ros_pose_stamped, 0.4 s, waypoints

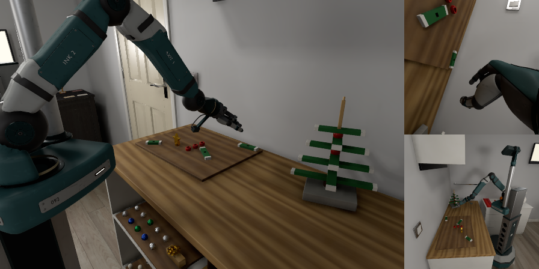R 405 570 1001, 76 25 -60, -30 95 0, 24, tips 15 20 124, 15 74 126, 7 44 74. Base. Camera 612 -340 1322, -34 87 -35, 93 35 -4
pose: {position: {x: 0.4046, y: 0.5699, z: 1.0011}, orientation: {x: -0.138, y: 0.883, z: 0.070, w: 0.444}}
gripper: {position: 0.0239}
thumb: {thumb_x: 0.0153, thumb_y: 0.0198, thumb_z: 0.1239}
index: {index_x: 0.0154, index_y: 0.0739, index_z: 0.1257}
middle: {middle_x: 0.0065, middle_y: 0.0435, middle_z: 0.0741}
base: {forward: 0.0000, left: 0.0000, turn_left: 0.000}

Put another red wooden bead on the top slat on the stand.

pose: {position: {x: 0.2710, y: 0.6066, z: 0.9489}, orientation: {x: -0.232, y: 0.857, z: 0.118, w: 0.444}}
gripper: {position: 0.0237}
thumb: {thumb_x: 0.0154, thumb_y: 0.0197, thumb_z: 0.1239}
index: {index_x: 0.0154, index_y: 0.0737, index_z: 0.1258}
middle: {middle_x: 0.0065, middle_y: 0.0435, middle_z: 0.0742}
